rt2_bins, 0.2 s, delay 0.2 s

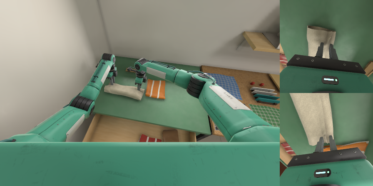R 647 5 827, -16 7 -98, 95 -25 -17, 20. L 701 223 827, -18 4 -98, 95 -24 -18, 20. Base. Head 0 55. Camera 129 1 1503, 57 0 -82, 0 -100 0

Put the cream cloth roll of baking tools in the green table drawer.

0 128 128 128 128 128 128 209 128 128 128 128 128 128 209 128 128 128 128 128
